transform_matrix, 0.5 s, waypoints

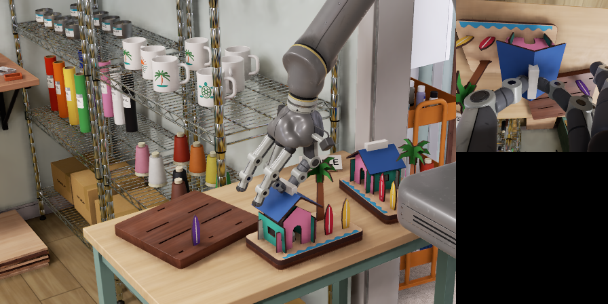R 433 218 164, 17 8 -98, -6 100 7, 7, tips 0 -15 175, 30 95 176, 0 15 177, -30 95 176. Camera -804 1005 837, 82 -43 -38, -48 -88 -4
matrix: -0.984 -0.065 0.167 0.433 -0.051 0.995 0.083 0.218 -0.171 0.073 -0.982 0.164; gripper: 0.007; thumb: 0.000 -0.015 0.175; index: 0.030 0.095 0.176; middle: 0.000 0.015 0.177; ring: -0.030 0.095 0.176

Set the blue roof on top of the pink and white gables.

matrix: -0.983 -0.067 0.169 0.433 -0.052 0.995 0.091 0.218 -0.174 0.080 -0.982 0.158; gripper: 0.000; thumb: 0.000 0.009 0.162; middle: 0.000 -0.023 0.156
